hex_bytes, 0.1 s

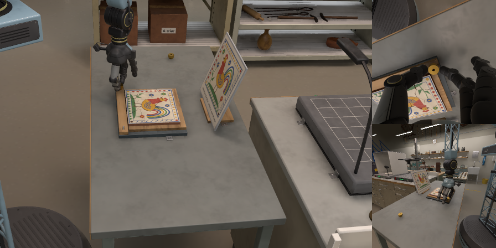R -195 953 1593, 0 100 0, 24 0 97, 27, tips 0 -27 175, 30 96 176, 0 24 178, -30 95 176. Base. Camera 1013, 4 58 81, 100 -7 0

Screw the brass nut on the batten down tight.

8058018017F47FE787BFC8008008008008437D88007F37FB80081E7F1800800800
